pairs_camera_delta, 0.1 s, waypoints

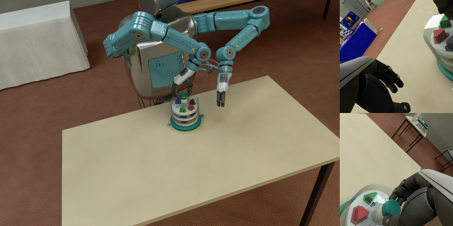R 64 -83 1313, 10 77 63, -96 24 -14, 27, tips 14 24 124, 23 66 125, 6 66 125. L 244 -56 1329, 10 77 64, 17 -64 75, 29, tips 15 -24 124, 24 -69 125, 7 -69 125. Base. Camera 941, -10 -76 -64

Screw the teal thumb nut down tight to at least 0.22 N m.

R: position x=-1 y=+1 z=-1 rotation rx=+0.2 ry=-0.4 rz=+0.0 grip=+4 thumb thumb_x=+0 thumb_y=-2 thumb_z=+0 index index_x=+0 index_y=+2 index_z=+0 middle middle_x=+0 middle_y=+2 middle_z=+0 | L: position x=-1 y=+1 z=+0 grip=+1 thumb thumb_x=+0 thumb_y=+0 thumb_z=+0 index index_x=+0 index_y=+0 index_z=+0 middle middle_x=+0 middle_y=+0 middle_z=+0 | base forward=+0 left=+0 turn_left=+0.0
